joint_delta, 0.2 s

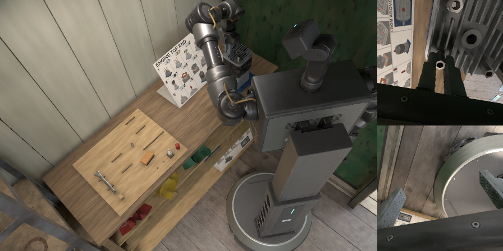R joints 17 28 -123 57 0 -25 -136, 106 -322 537, 0 0 -100, -97 26 0, 110. L joints 110 10 -127 79 -60 25 -75, 605 151 1113, 0 0 -100, -81 -58 0, 12. Torso joints 891. Base. Camera -557 420 2332, 52 0 -85, -15 -98 -9

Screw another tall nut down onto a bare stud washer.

L503498493502508503197497 B500500500
